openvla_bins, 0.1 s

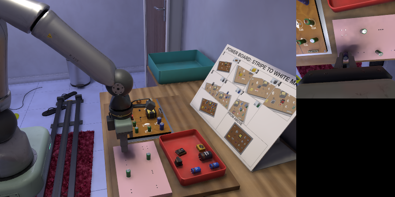R -77 151 769, 1 87 49, 22 48 -85, 15. Base. Camera 561, -1 -87 -49

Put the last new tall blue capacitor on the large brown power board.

128 118 123 128 128 128 30 128 128 128
